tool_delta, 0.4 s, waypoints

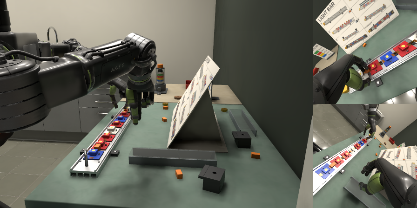R -61 238 687, 0 100 -2, -4 2 100, 26, tips 15 26 124, 23 67 125, 6 68 125, -10 40 66, -21 39 60. L -158 314 1071, 1 100 -1, -99 1 11, 26, tips 15 -26 124, 24 -68 125, 6 -67 125, -10 -41 65, -22 -40 58. Base. Camera 368, 0 28 96, 100 0 0

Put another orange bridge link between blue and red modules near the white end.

R500500500500500499501t500500500i500501500m500500501l500500500 L500502512500499499501t500500500i500500500m500500500r500501501l501500501 B500500500
